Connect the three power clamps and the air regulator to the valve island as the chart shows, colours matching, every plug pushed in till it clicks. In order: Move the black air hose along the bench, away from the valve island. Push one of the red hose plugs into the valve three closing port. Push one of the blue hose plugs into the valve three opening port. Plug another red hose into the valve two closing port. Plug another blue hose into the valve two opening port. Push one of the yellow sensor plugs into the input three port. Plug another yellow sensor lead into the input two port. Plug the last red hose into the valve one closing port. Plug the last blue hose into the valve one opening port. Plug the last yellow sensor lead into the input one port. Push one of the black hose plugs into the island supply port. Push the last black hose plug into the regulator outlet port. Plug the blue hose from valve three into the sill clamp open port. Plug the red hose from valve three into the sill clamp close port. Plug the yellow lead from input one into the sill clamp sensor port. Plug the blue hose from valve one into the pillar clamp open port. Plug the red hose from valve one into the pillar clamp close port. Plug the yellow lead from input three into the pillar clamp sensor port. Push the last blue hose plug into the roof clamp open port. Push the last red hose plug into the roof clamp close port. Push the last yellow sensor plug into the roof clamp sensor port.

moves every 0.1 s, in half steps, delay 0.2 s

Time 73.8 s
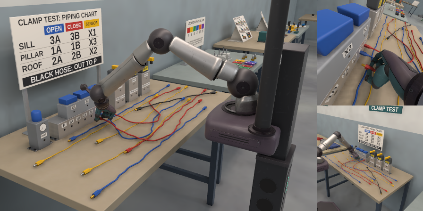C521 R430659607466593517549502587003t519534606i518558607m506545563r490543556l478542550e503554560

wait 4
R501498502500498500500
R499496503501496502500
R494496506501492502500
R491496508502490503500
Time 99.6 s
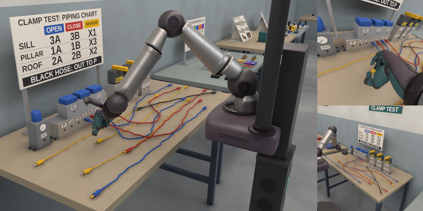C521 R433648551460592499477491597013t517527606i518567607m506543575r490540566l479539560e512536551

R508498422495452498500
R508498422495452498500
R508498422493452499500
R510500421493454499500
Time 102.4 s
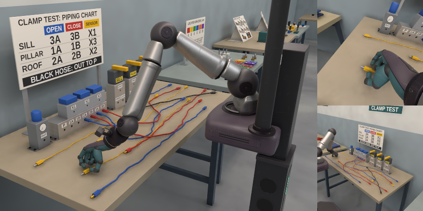C521 R436665504475591466420501560013t517527606i518567607m506543575r490540566l479539560e505545545

hold
hold
Rt500505501i500496501
hold
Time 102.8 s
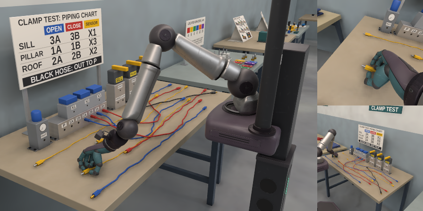C521 R436667504475591466420500560013t518527606i518567607m506543575r490540566l479539560e504548544

Ri500495500
Ri501495500
Ri501495500
Rt499502500i500495500
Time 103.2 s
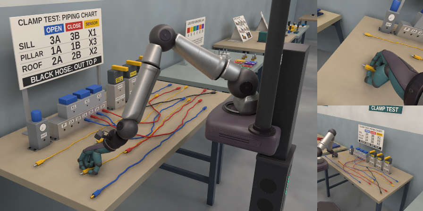C521 R436667504475591466420500560007t518531607i518563608m506543575r490540566l479539560e504548544

Rt500501498i500497498m500500499l500500499
Rt501509495i502491494m501500497r500500497l500500497
Rt502516491i504485490
Rt502517491i503485491m500500497r500500497l501500497
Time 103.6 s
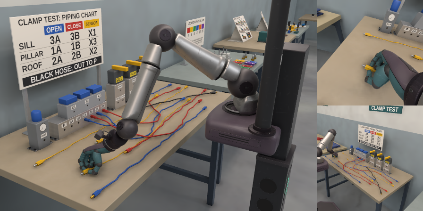C521 R435667504475591466420500560004t518532606i518559607m506543574r490540566l479539559e504548544

R503500501t501519490i503484492m500500497r500500497l501501498
Rt501517492i503486494m500500497r500500497l501501498
Rt501517491i503485492m500500497r500500497l500500498
Rt502518490i503484491m500500497r500500497l500500498
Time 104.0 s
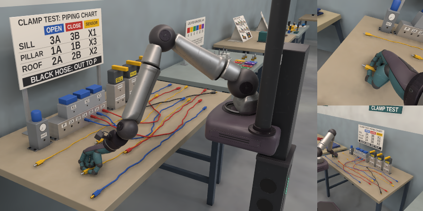C521 R436667504475591466420500560001t518534605i519557606m506543570r490540562l479540556e504548544

Rm500500497l500500498
Rm500500497r500501497l500501498
hold
R501496502t502517490m500501498l500501498
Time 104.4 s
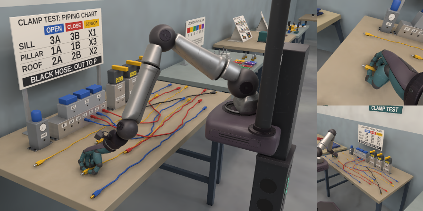C521 R436667504475591466420500560001t518534606i519557607m507543566r490540559l479540553e504548544

R501488502499500503500t502516491i502485492r499501499
R502470503498502504500
R500448504t502512493i502489494m500501499r500501499l500501499
R496432518496510505500t501508496i500493497m500501498r500501499
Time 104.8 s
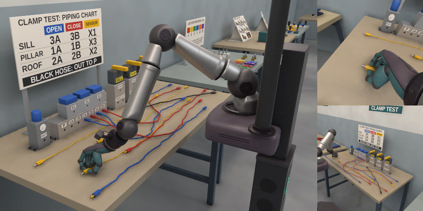C521 R436667504475591466420500560002t518534606i519557607m507544564r490541557l478541551e504548544

R488428539494520506500t501506497i498494498
R481436559493532504500i497494497r500501500
R473446575493540504500t502507496m500500501
R471456583493546504500
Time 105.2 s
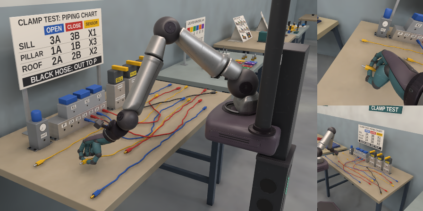C521 R434657507470589465424500565003t517534606i518558608m506545562r490542556l478542550e508541546

R470462586493548504500
R471464587494548506500e506494522
R470464586494546506500
R470464586494546506500
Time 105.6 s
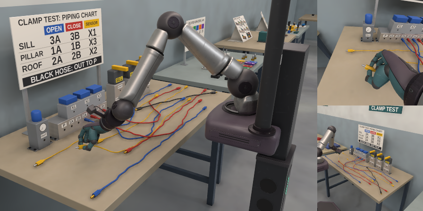C521 R429649521460587471443502582003t518534606i518558607m506545563r490543556l478542550e511537548

R470464586491546505500
R470464586493548504500i501494498
R471464587493548504500
R479466592493548504500
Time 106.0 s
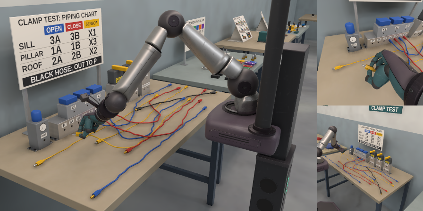C521 R423644535451584479466504594003t518534606i518558607m506545563r490543556l478542550e512536552

R494470602494546501500
R512478615495544498500
R531486623496540498500
R542492626497536495500
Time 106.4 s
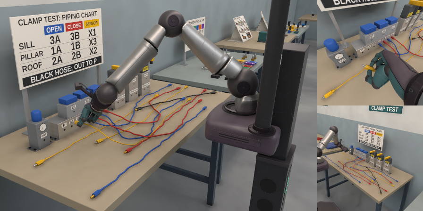C521 R419639551445583490492507599003t518534606i518558608m506545563r490543556l478542550e512537555

R549496626499534494500
R550496625498532492500
R553498626496532493500
R553498626496532493500
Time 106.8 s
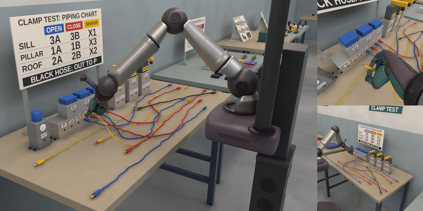C521 R425638572447585499513509599003t518534606i518558608m506545563r490543556l478542550e515535562

R553498626496532493500
R548498625498532492500
R544502622497530490500
R534510616496526489500
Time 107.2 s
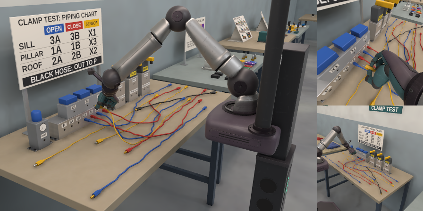C521 R433638590450586506529510595003t518534606i518558608m506545563r490543556l478542550e519534570

R522518607494520490500
R508524595494514490500
R499526579494510490500
R497522559495506491500
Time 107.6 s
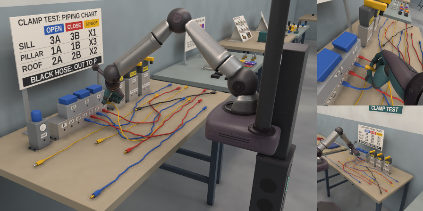C521 R439640612457590511545510589003t518534606i518558608m506545563r490543556l478542550e520536578

R496516541496504493500
R499510526
hold
hold
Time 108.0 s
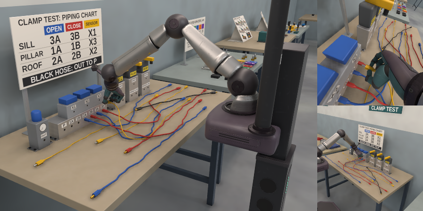C521 R438643621462592510548510587003t518534606i518558608m506545563r490543556l478542550e519543583

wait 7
R502498499
hold
hold
R502498499
hold
hold
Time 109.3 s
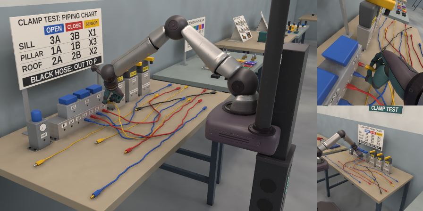C521 R438644622463592510549510587003t518534606i518558608m506545563r490543556l478542550e518544584

R500498500
R498498504501498502500
R492496507501496502500
R487496510501494502500
R484496512501494502500
R483498510
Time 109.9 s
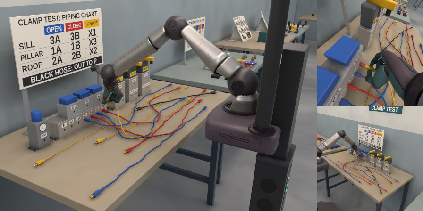C521 R437644622462592510548510587003t518534606i518558608m506545563r490543556l478542550e518544584

R484498509
R488498507
R492498507
R492498507
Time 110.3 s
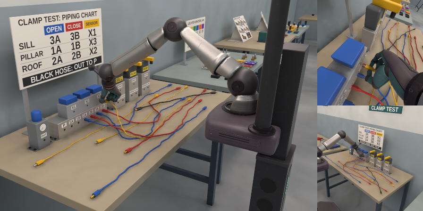C521 R434644624461592509546510588003t518534606i518558608m506545563r490543556l478542550e517546585

R494498506
R494498506
Rt502506497i501494497
R497498502t502508496i501492496
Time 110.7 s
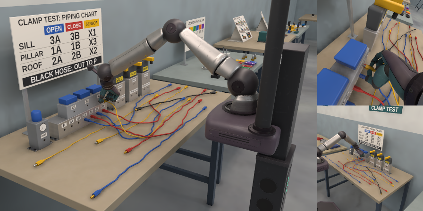C521 R432644625462592509546510588003t518534606i518558608m506545563r490543556l478542550e516547585

Rt503510495i502490495
Rt502512494i502489494
Rt503513493i503488493
Rt503515492i503487492
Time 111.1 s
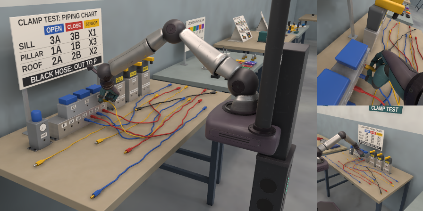C521 R432644625461592510546510588003t518534606i518558607m506545563r490543556l478542550e516548585

Ri501485491
Ri499484490
Rt502516491
hold
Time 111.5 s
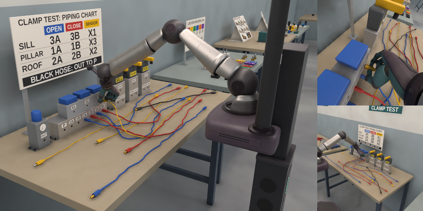C521 R432644625461592510546510588002t519535606i519558607m506545563r490543556l478542550e516548585

R503498501t502512495i502489495
Rt501507497i501493497m500500499r499501499
Rt502509496i502491496
R500498500t502510495i502490495
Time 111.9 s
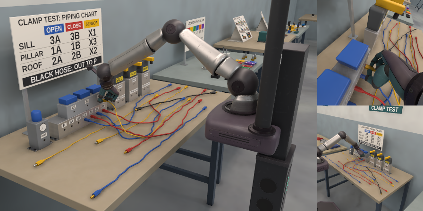C521 R431644625461592509546510588002t519534606i518558608m506545563r490543556l478542550e516548585

R498498501503500501500
R494498501506500499500t502512494i502489494m500500501
R490498503508500498500t502514493i503486493r500500501
R486496503511500496500t502516491i503484490
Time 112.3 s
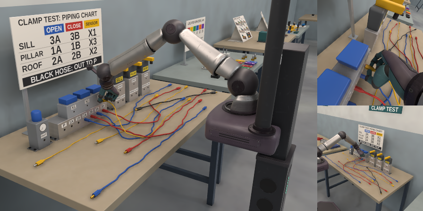C521 R431644625461592510546510588002t519534606i519558608m506545562r489543555l478542550e516548585

R484496504514500497500t503518490i504483489
R484494504516500496500t504520488i505481487
R484494504516498496500t505522487i505479486
R483494503516498496500
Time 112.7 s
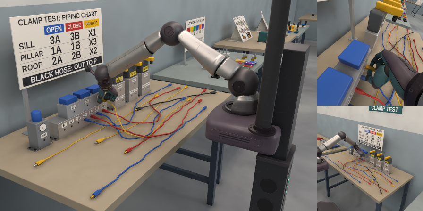C521 R431644626463592515546504589002t517535605i518558608m506545563r490543556l478542550e514550583

R483494503516498496500t503521487i505478485
R483496503514498497500
R483498503512498498500
hold
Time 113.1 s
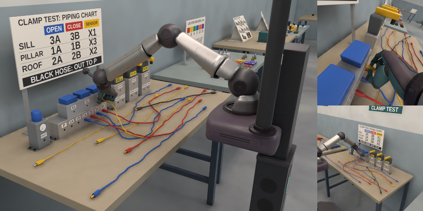C521 R430644627466591523546495589001t517536605i518558608m506545563r490543556l478542550e511552580

hold
hold
hold
hold
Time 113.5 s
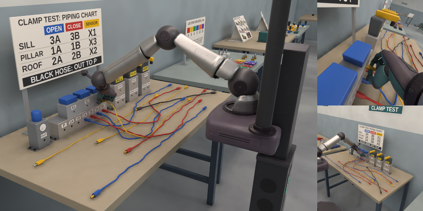C521 R429644627467590528546490588001t516536605i518558608m506545563r490543556l478542550e509553578

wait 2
R493496499t503515491i503484490
R495498498t501505498i501494498
R497498499500500500500t500499500i500501500
R500498500t500496502i499503500
Rt500494501i499505499
Rt501493501i499505499m500499505r500500503l501498503
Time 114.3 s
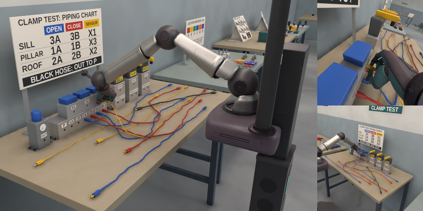C521 R429644627467590528546490588003t516535605i518560608m506545563r490543556l478542550e509553578

Rt501497500m500499506r500498506l501498506
Ri500501500m500500506r500497507l500498504
Rm500500506r500498505l501498503
Ri500499500m500499505r500500502l501498503
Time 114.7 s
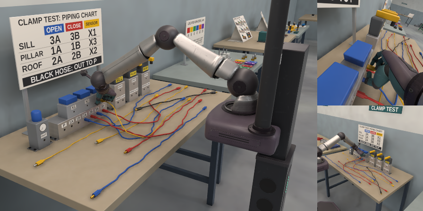C521 R429644627467590528546490588012t517528606i517566608m506544568r490542561l478540555e509553578

Rr500500502
Rr500500502
R504496500t500499500i500501500m500500502l500500501
R509488495m499500503l500501501
R520474486
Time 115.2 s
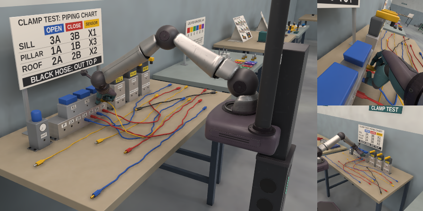C521 R429644627467590528546490588010t517529606i517565608m507543573r490541565l479538558e509553578

R536458478l500501501e523448484
R556446461500496500500m500500499
R577444445500492500500
R575456434500482500500
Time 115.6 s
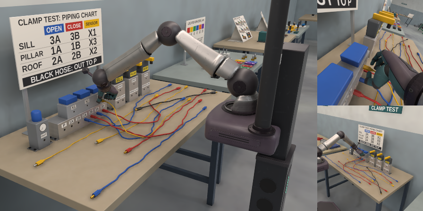C521 R431641625467590528546490588012t517528606i518566608m506543575r490541566l479539559e511549577

R556474436497470499500
R528494440495458498500
R511504446495452498500
R503510448495450498500
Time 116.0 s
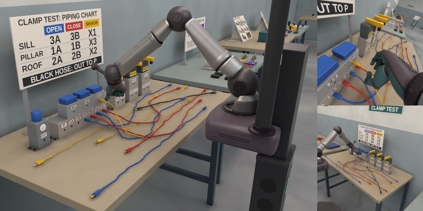C521 R443633614464590524536490593012t517528606i518566608m506543574r490541566l478539560e520534573

R500510452496450500500
R498510453496450500500
R497510451496450500500
R497510451495450498500
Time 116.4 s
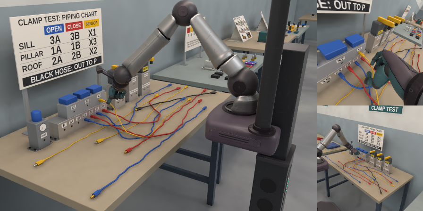C521 R442635605460591511508492599012t517528606i518566608m506543574r490541566l478539560e525529572

R497510451496450498500
R498510453497450499500
R497510451496450500500
R497510451496450500500
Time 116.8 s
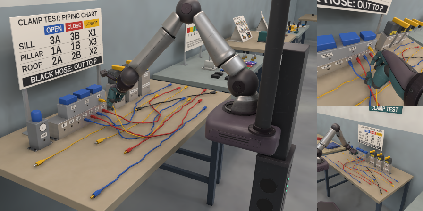C521 R442637598459591499484494598012t517528606i518566608m506543574r490541566l478539560e528526573

R497510451495450498500
R497510451496450500500
R496510449496450500500
R498516448496452500500
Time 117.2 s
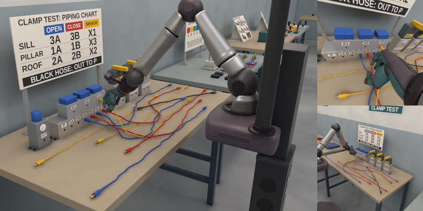C521 R441639588463591484453497588012t517528606i518566608m506543574r490541566l478539560e531525574

R497524442495452498500
R497540437496458500500
R495560434496468500500
R495570438497480502500
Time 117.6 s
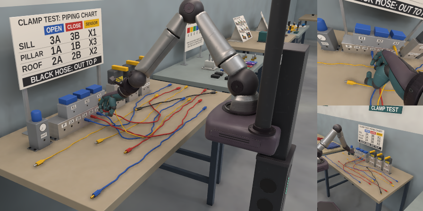C521 R440642579470591472431499572012t517528606i518566608m506543574r490541566l478539560e532527580

R495570447498490501500
R498556460e468556529
R500540472
R500524484
